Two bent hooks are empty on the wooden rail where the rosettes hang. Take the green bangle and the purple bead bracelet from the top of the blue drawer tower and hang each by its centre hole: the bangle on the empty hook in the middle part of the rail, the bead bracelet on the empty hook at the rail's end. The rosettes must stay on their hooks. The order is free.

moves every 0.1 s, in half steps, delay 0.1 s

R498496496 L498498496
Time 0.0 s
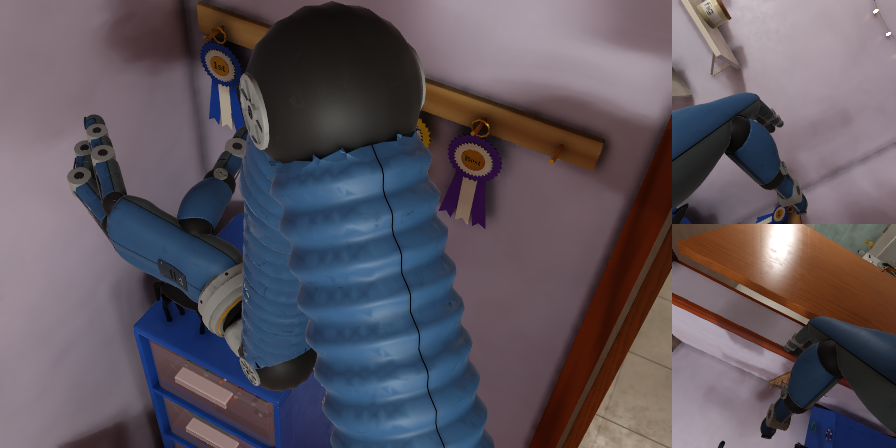C546 R644669441403486518518501598154t526483696i537667699m507668700r478668694e766709313 L453654437497488599600504504153t526517696i537333699m507332700r478331694e502569347

R498500496 L498500496
R498506496e501512510 L498506496e501514506
R501518496e501522510 L498518496e499524504
R501530496e501536510 L498532496e501538503
R501542496e501548510 L498544496e499550504
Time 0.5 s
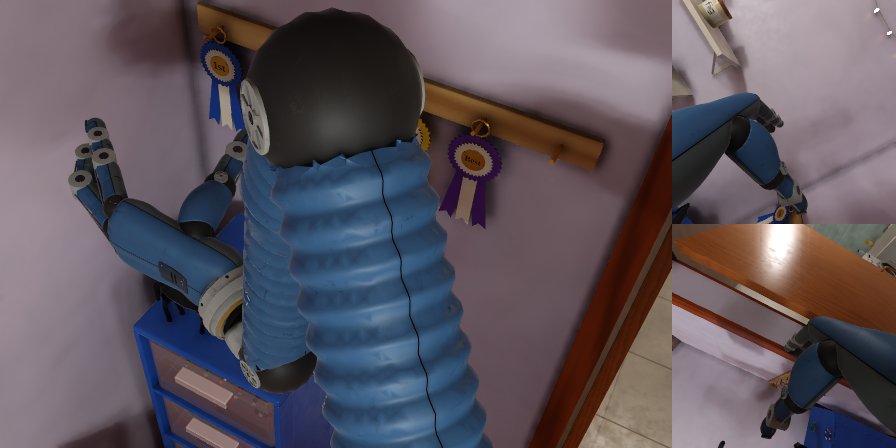C546 R644671441403487518518501598154t526483696i537667699m507668700r478668694e766710313 L453656437497488599600504504153t526517696i537333699m507332700r478331694e502570347

R498554496e501554510 L498554496e499560509
R498564496e500556507 L498564496e494570516
R498562496e500556507 L498562496e495568514
R498558496e500556507 L498560496e498564511
R499552494e501554510 L498554496e498560506
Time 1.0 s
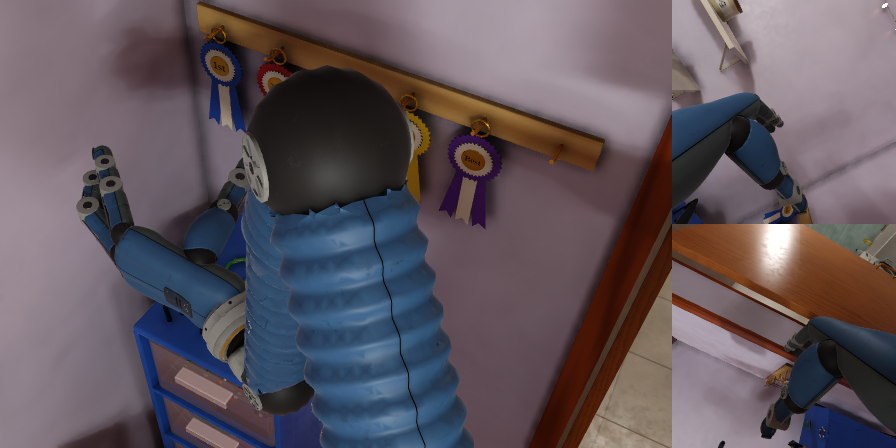C546 R644683441403486518518501598154t526483696i537667699m507668700r478668694e766720312 L453667437497488599600504504153t526517696i537333699m507332700r478331694e501581348

R499552494e501554510 L499554494e499560504
R499554494e501556510 L499556494e499560504
R499552497e499558512 L499554494e502560504
R499554497e501558510 L498554496e501560506
R499550497e501556510 L497552498e502558504
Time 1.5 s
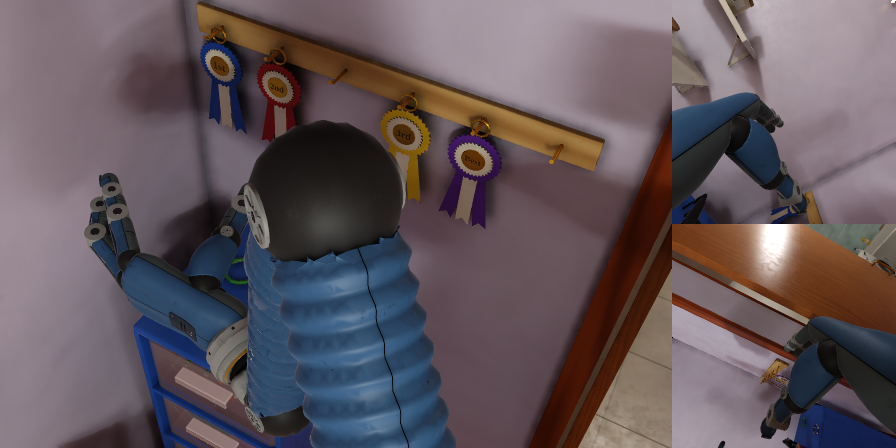C546 R644694441403486518518501598154t526483696i537667699m507668700r478668694e766731312 L453679437497488599600504504153t526517696i537333699m507332700r478331694e501593349

R498550496e501556510 L497550498e501558503
R498550496e501556510 L498552496e499558504
R498550496e501556510 L499552494e501556503
R499552494e499556509 L499554494e499558504
R501550496e501558510 L498552496e501558503
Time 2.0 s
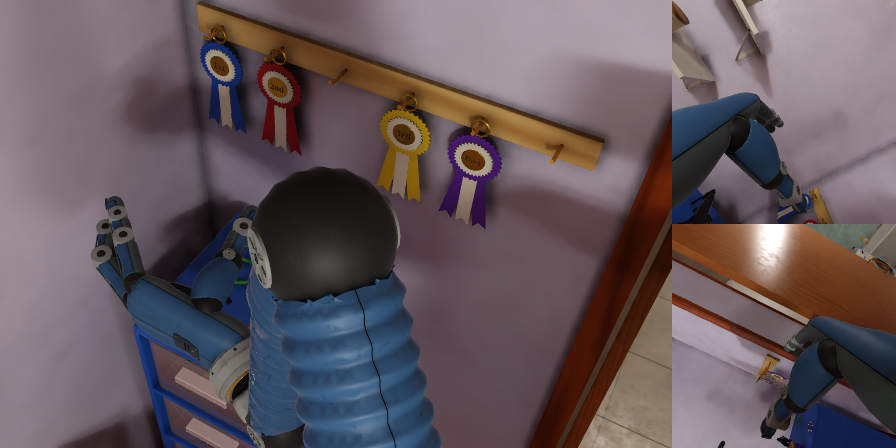C546 R644705441403486518518501598154t526483696i537667699m507668700r478668694e766742312 L453690437497488599600504504153t526517696i537333699m507332700r478331694e501603349

R501554496e499558509 L498554496e499560504
R499552497e501558510 L498552496e501560503
R498554496e501558510 L498554496e501560506
R498552496e501558510 L498554496e502560504
R498552496e501560510 L498554496e502560504
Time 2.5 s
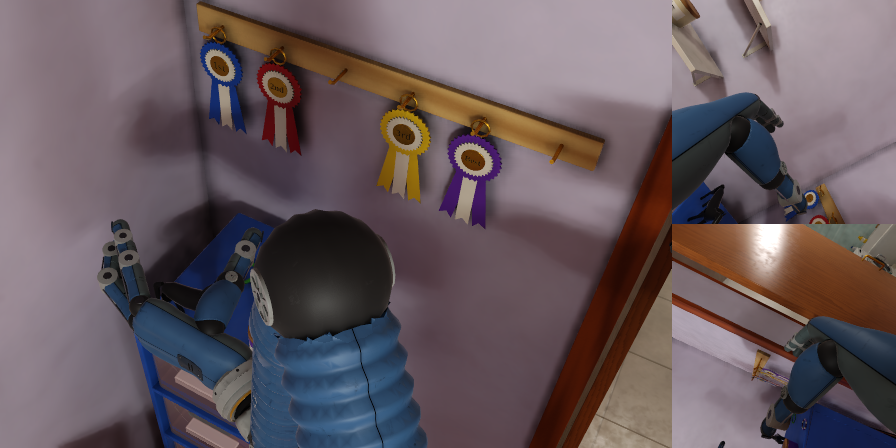C546 R644716441403486518518501598154t526483696i537667699m507668700r478668694e766753312 L453701437497488599600504504153t526517696i537333699m507332700r478331694e501615348

R499552497e499560509 L498554496e501560503
R499550497e501558510 L498552496e501558503
R499544497e499558512 L498546496e504552498
R498534496e499554512 L498534496e504544493
R499520494e499538512 L498522496e506530494
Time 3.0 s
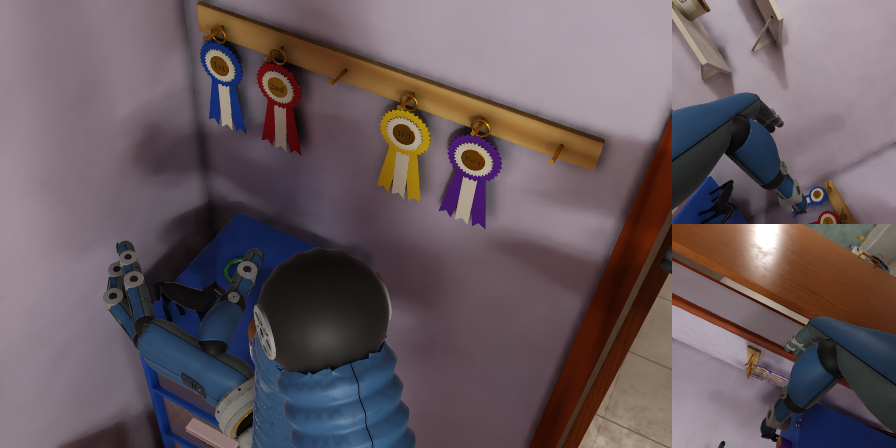C546 R644727441403486518518501598154t526483696i537667699m507668700r478668694e766764313 L453712437497488599600504504153t526517696i537333699m507332700r478331694e501626348

R499508494 Le503516499
hold
hold
hold
hold
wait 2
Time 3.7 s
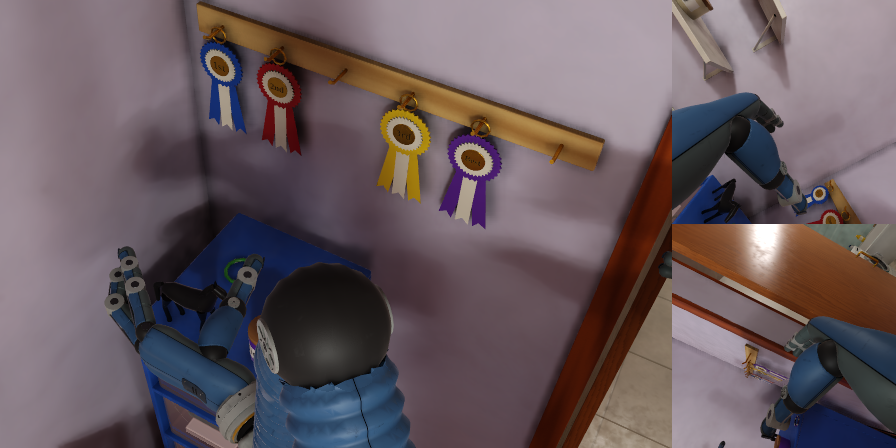C546 R644729441403486518518501598154t526483696i537667699m507668700r478668694e766769313 L453714437497488599600504504153t526517696i537333699m507332700r478331694e502629347

Li499500500m500508500r500501500
Li495500500m500545493r500528501
Li492500499m502583461r501575483
Li492500499m503578434r503596437
Lm502543434r503563422
Lm502513463r503523443
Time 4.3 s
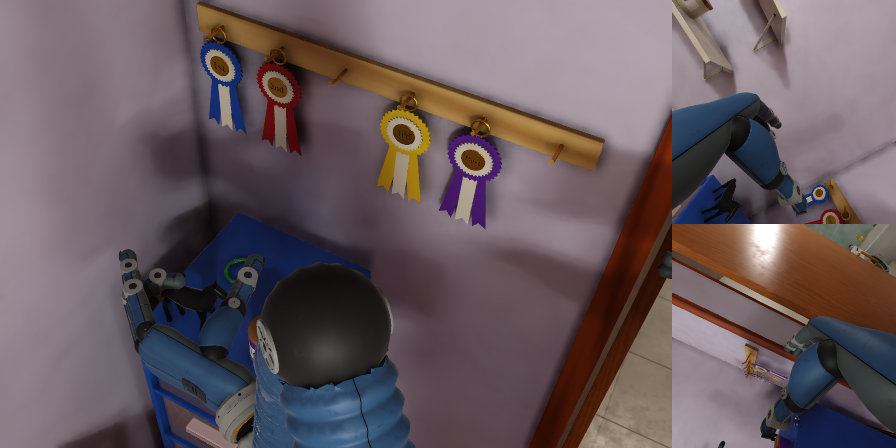C546 R644729441403486518518501598154t526483696i537667699m507668700r478668694e766769313 L453714437497488599600504503116t526517696i530334698m509417658r479414669e502629347

Lm501502487
Lm500501496r500501490
Lr500499494
L499500504t500494502i499514502
L503504521498502503500t500488502i499520502
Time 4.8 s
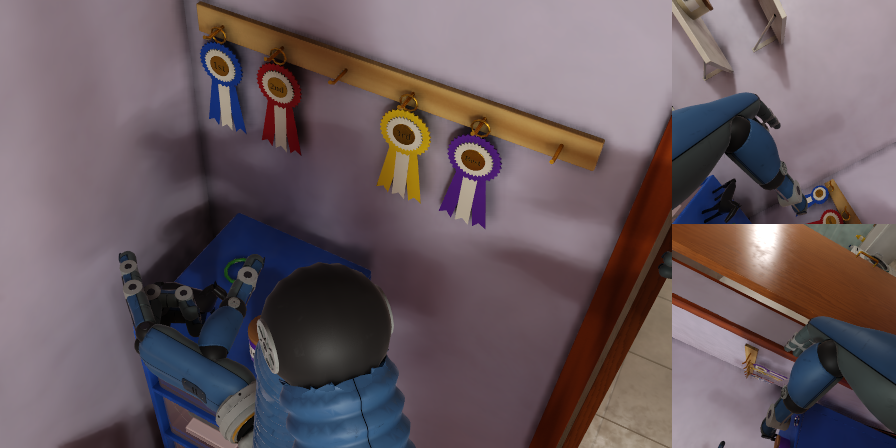C546 R644729441403486518518501598154t526483696i537667699m507668700r478668694e766769313 L453714437497488599600504504110t526518696i527333697m510430620r481436608e502629347

L506510541493504507500i500516501
L509514559483506515500t500488500i500512500
L509516566473510523500t500490499i500513500
L507514561467512528500t500490499i500506500
L506510552462512532500t500489500i500505500e561494510
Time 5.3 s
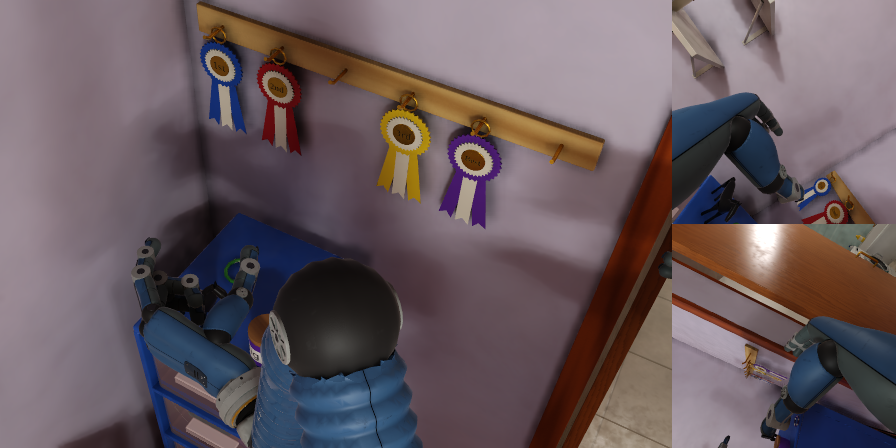C546 R644729441403486518518501598154t526483696i537667699m507668700r478668694e766769313 L454717446501495600599511500078t527499698i527360700m510430620r482435607e505631351

L504508544460512534500t500498500e564492505
L504506544460512534500t500491501i501512500m500500498r500500497e567490504
L504506544460512534500t500495500i500501500m500499500r500500499e564492502
L504506544460512534500m500500501e561494503
L504508544460512534500t499498500r500500501e561498503
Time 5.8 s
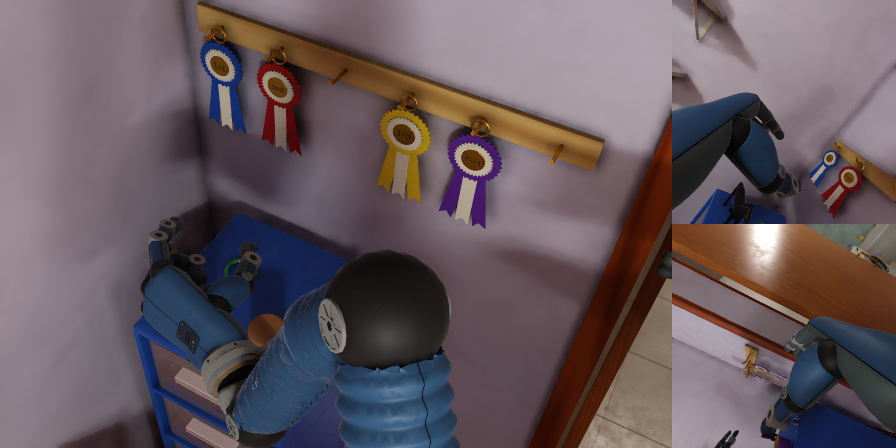C546 R644729441403486518518501598154t526483696i537667699m507668700r478668694e766769313 L456720457509521597594531484061t527487698i527371700m510430619r482435605e515629351

L505508542460512534500r500500501e562500505
L505508542460510534500
L505510542460510534500t500499500e547502505
L505510542462510535500e524498497
L506512545463512533500e517500500
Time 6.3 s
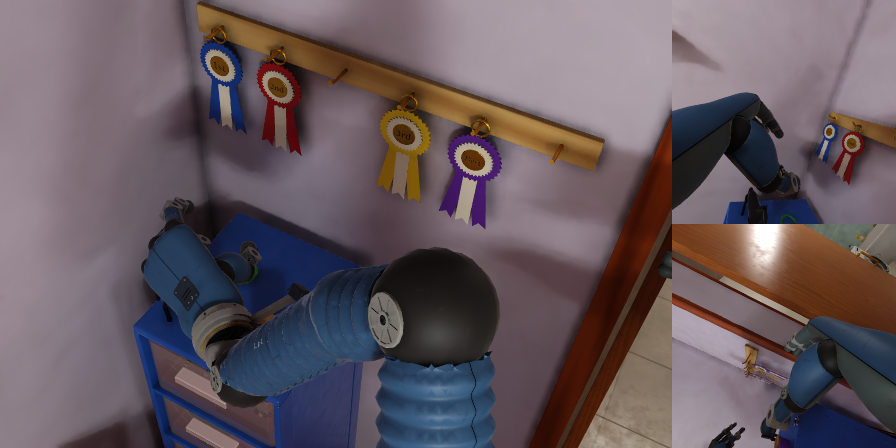C546 R644729441403486518518501598154t526483696i537667699m507668700r478668694e766769313 L458725466511549587583544465061t526485698i527366700m510430620r482436606e526628351

L507512543463512533500e524504507
L507514543462512535500e528508512
L507514543462512535500e516506508
L509516544462512535500e514510512
L507516543463512533500e517516518
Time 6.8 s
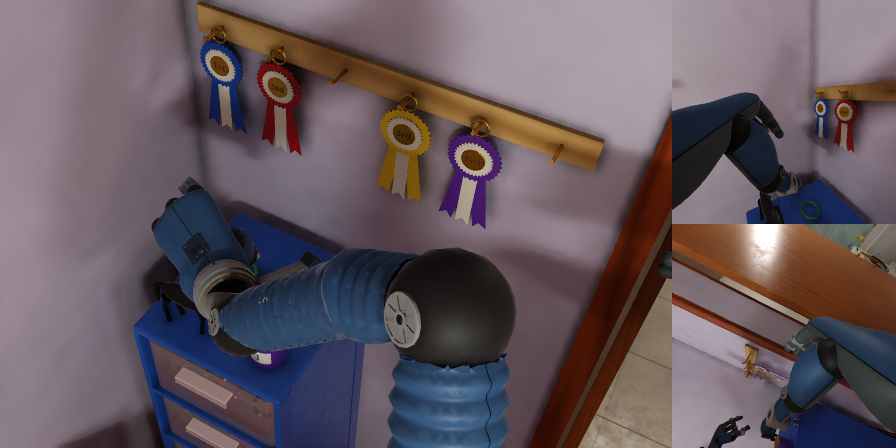C546 R644729441403486518518501598154t526483696i537667699m507668700r478668694e766769313 L459730475504572570567549445061t526485698i527366700m510430620r482435606e528628351

L507516543463514533500e523522527
L510518543465514534500e524526533
L510520543465514534500e520530535
L510524543465514534500e514532536
L510526543464514536500e506534538
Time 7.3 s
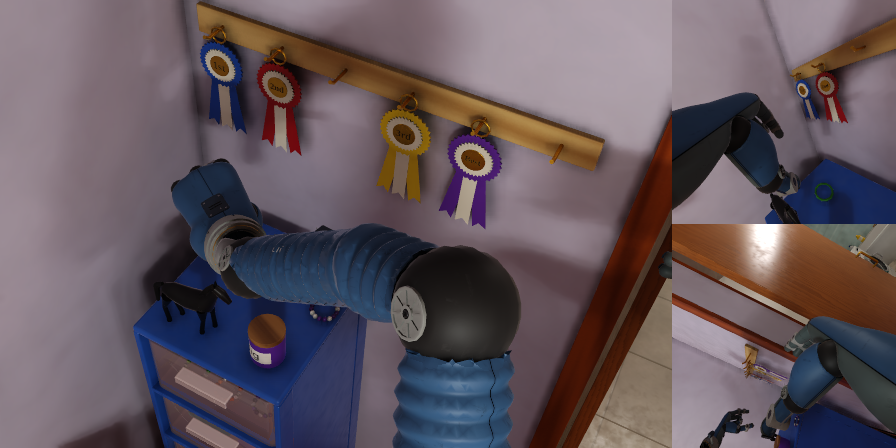C546 R644729441403486518518501598154t526483696i537667699m507668700r478668694e766769313 L461735484492587548550545426061t526485698i527366700m510430620r482436606e530630353

L508526542465514534500e498536539
L509528540465514534500e489538541
L509530540465514534500
L509532540465514534500
L508532539465514534500
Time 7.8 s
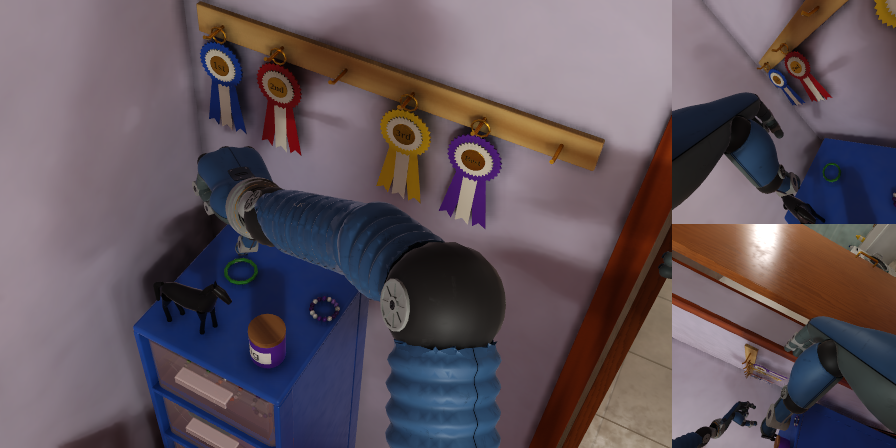C546 R644729441403486518518501598154t526483696i537667699m507668700r478668694e766769313 L462742491475594525533532411061t526485698i527366700m510430620r482436606e527635359

L508534539466514533500
L508536539466516533500
L508544539466516533500
L509558544466516533500
L507578551471514529500
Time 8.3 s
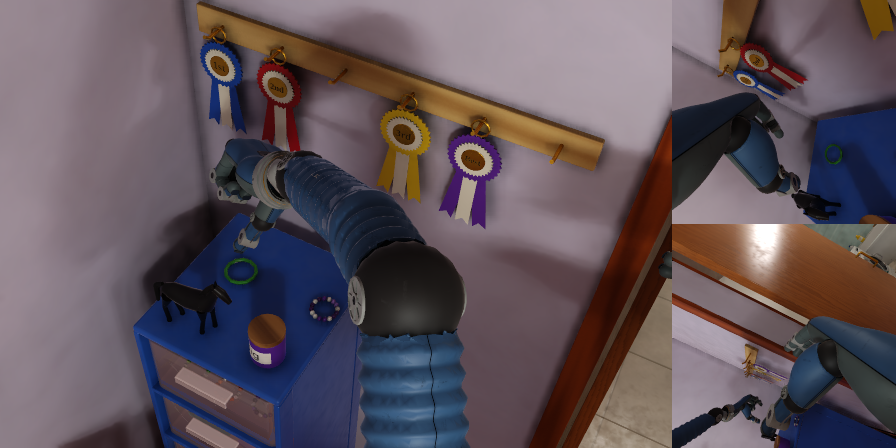C546 R644729441403487518518501598154t526483696i537667699m507668700r478668694e766770312 L463749499455589503518513402061t526485698i527366700m510430620r482436606e521645368

L505602557481512521500
L500620558491508513500
L497630551
L493630539
L492622526
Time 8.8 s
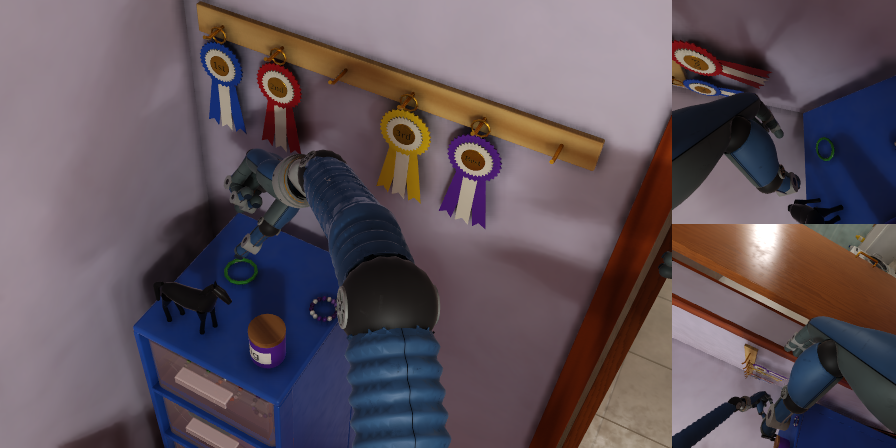C546 R644729441403487518518501598154t526483696i537667699m507668700r478668694e766770312 L463769510444582492511498401061t526485698i527366700m510430620r482435606e519668382

L492608516
L492592509
L492576504
L492560502e489564517
L494544498
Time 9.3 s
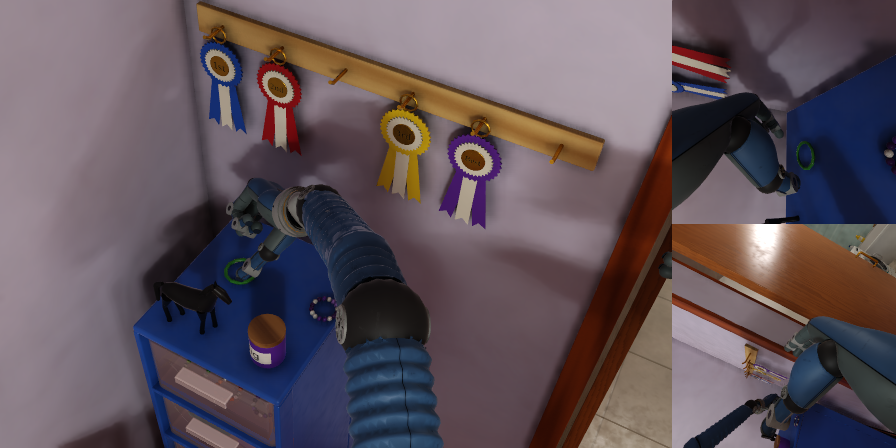C546 R644729441403487518518501598154t526483696i537667699m507668700r478668694e766769312 L462791514443582493511499401061t526485698i527366700m510430620r482435606e519685389

L495526497
hold
hold
hold
hold
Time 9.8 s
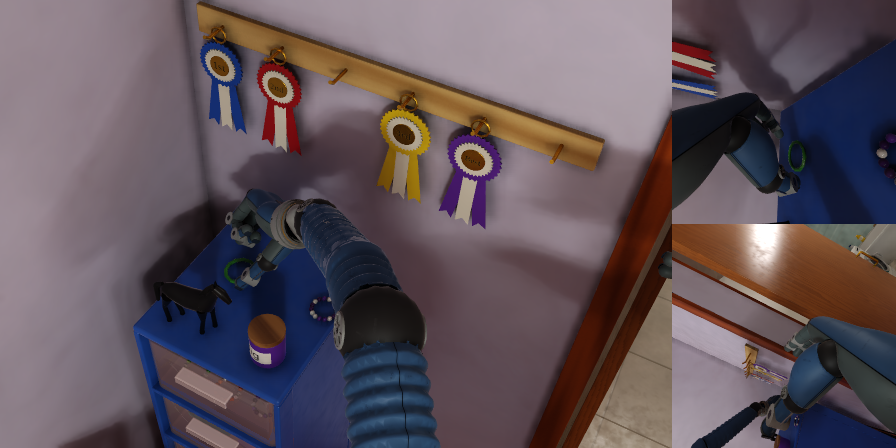C546 R644729441403486518518501598154t526483696i537667699m507668700r478668694e766769312 L461797515443582494510500401061t526485698i527366700m510430620r482435606e519689390

hold
hold
L499496494
L498494492
L499494490
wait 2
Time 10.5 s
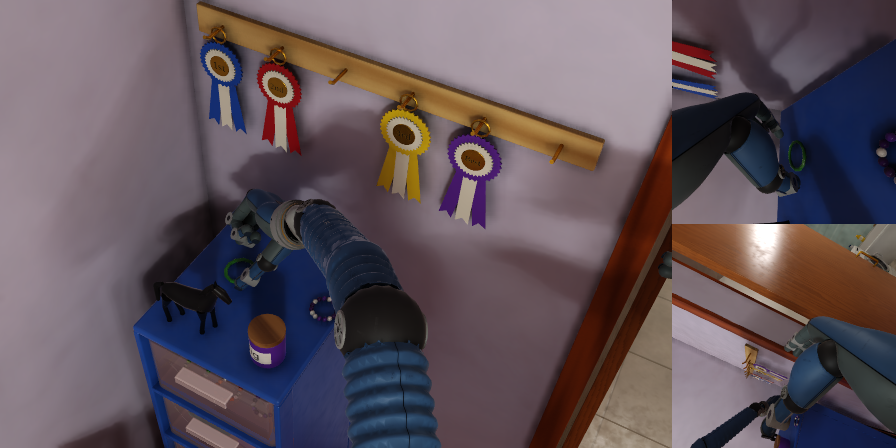C546 R644729441403486518518501598154t526483696i537667699m507668700r478668694e766769312 L461797514443582495510501401061t526485698i527366700m510430620r482435606e519688390

hold
L498496496
hold
L499500494
L499504494
L497508493
L497510493
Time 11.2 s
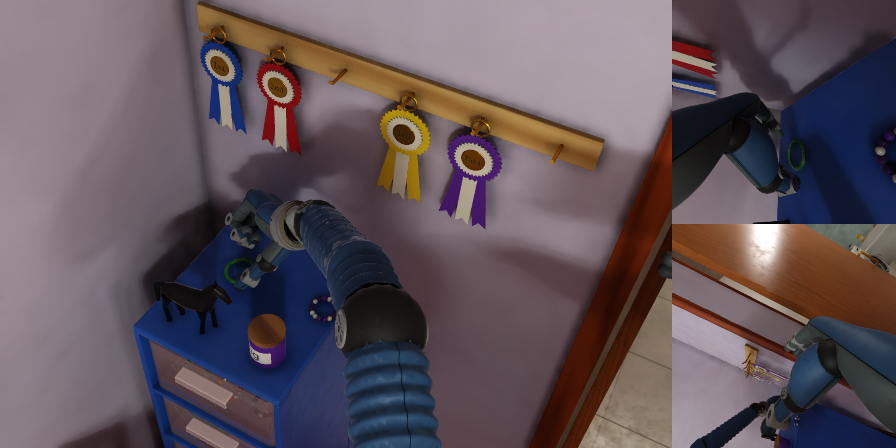C546 R644729441403486518518501598154t526483696i537667699m507668700r478668694e766769312 L461797514443582495510500401061t526485698i527366700m510430620r482435606e519688390

L497510493
L497512493
L498512496
L498512496500500500500
L497512498
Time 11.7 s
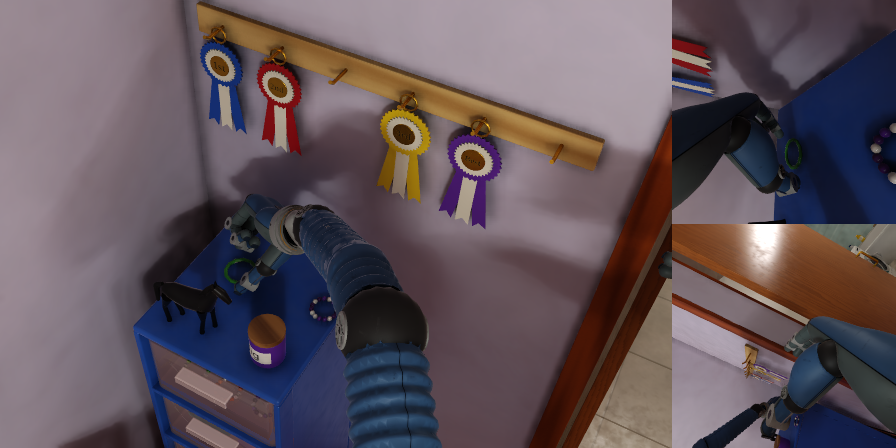C546 R644729441403486518518501598154t526483696i537667699m507668700r478668694e766769312 L460799514443582494510500401061t526485698i527366700m510430620r482435606e519689390

L497512498
L497510498500500500500
L497510498
L499496494
Lt501499500
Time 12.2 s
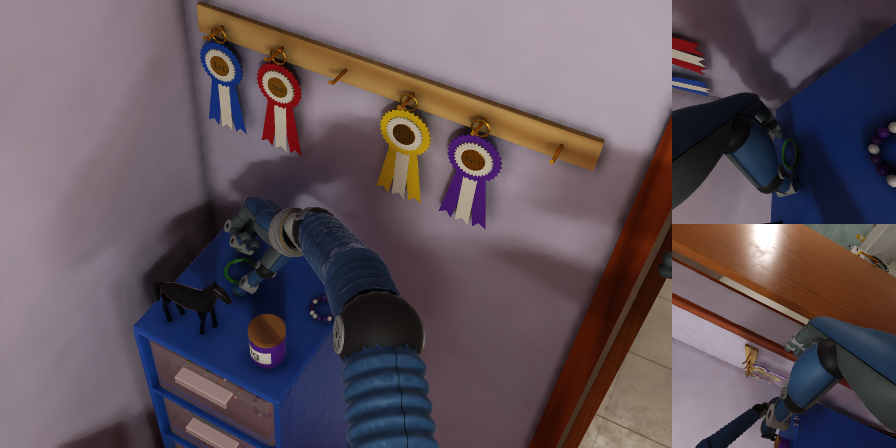C546 R644729441403486518518501598154t526483696i537667699m507668700r478668694e766769312 L460802514443582494510500401061t525485698i526366700m510430620r482435606e518692391

hold
hold
Lt502500500
hold
L501498496t501495500i500505500
L496506495t500489499i500512497
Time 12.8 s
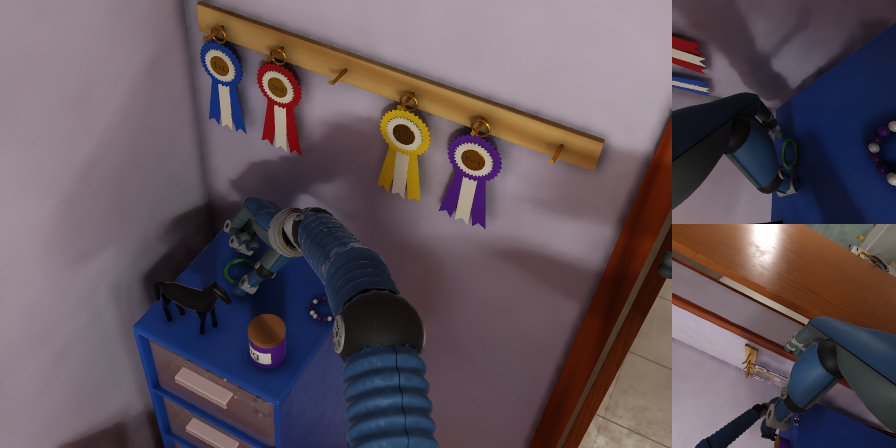C546 R644729441403486518518501598154t526483696i537667699m507668700r478668694e766769312 L460802514443582494510500401060t527484698i527366700m510430620r482435606e519692390

L493512496t500488496i500512495
L492520494t501489492i502512486
L493522496t504490487i504512482
Li502504491
L498512496t503499500i501503494
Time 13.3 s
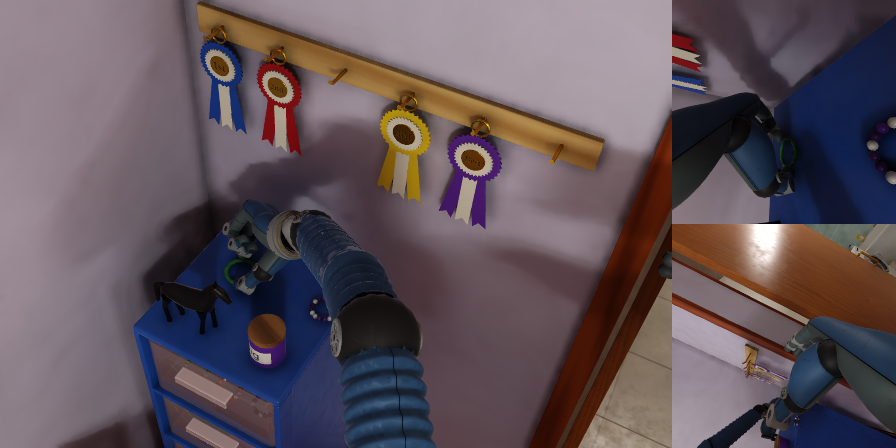C546 R644729441403486518518501598154t526483696i537667699m507668700r478668694e766769312 L459804514443582493510499401033t525468687i530388682m510430620r482435606e518694391

Lt503497497i500501500
Lt504495497i500503500m500500497r500500498
L499508494t504494496m500501495r500500495
Lm500501495
Lt503496499m500500495r500500495
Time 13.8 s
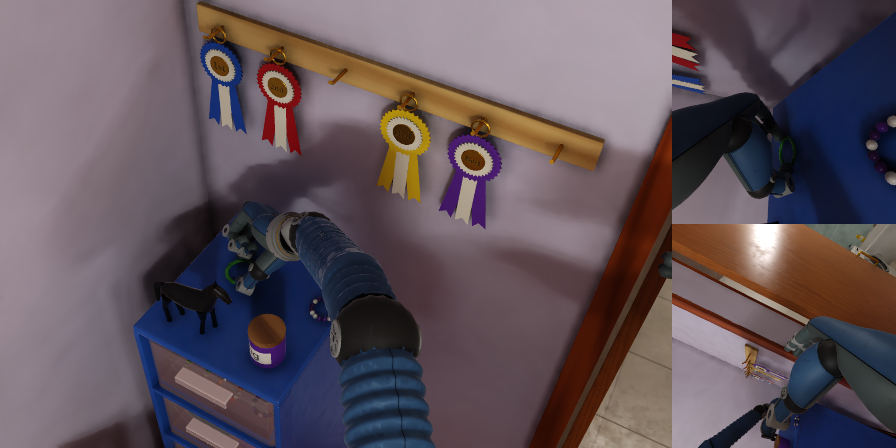C546 R644729441403486518518501598154t526483696i537667699m507668700r478668694e766769312 L459805514443582494510500401031t526466683i530387682m510431616r482435603e518694391

Lt503495499i501504499m501500495r500499496
Lt503494499m501500495r500499495
Li501505499m500500495r500499496
L501502496t503493499i501506498m500500495r500499496
L501500496m500500495r500499496
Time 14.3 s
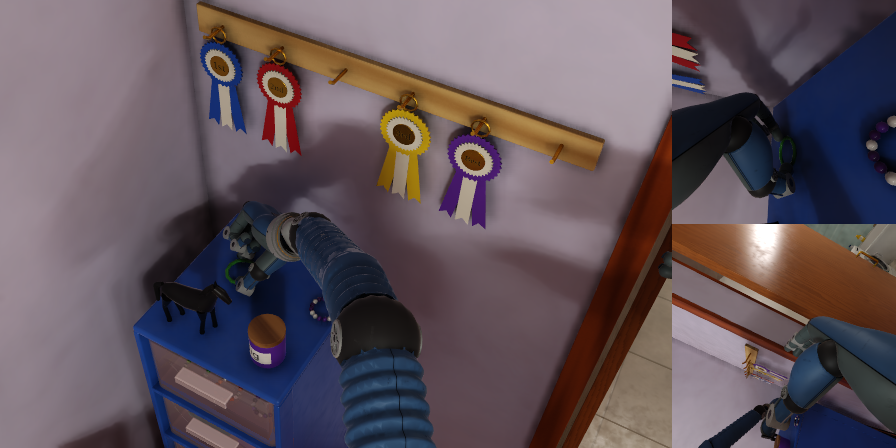C546 R644729441403486518518501598154t526483696i537667699m507668700r478668694e766769313 L459805514443582494510500401032t526466682i530387682m511431608r482434596e518694391

L501494496
L501486496m500498497r500498497
L502470494
L502452494
L504428493502496497500t500493498m500499499r499499499
